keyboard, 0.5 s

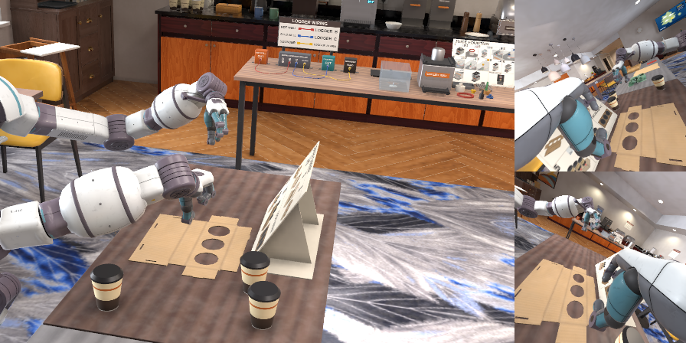R -112 725 1472, 8 94 33, 40 -33 85, 28, tips 24 25 133, 25 91 135, 9 55 93. L -93 680 1868, 7 85 -52, -31 51 80, 28, tips 24 -25 134, 25 -92 135, 9 -55 92. Base. Camera 921, 2 38 92, 100 -6 0

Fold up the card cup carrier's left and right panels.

R> d13 f98 s12 k12 q10 l2 L> d37 f98 s44 i15 e13 l4
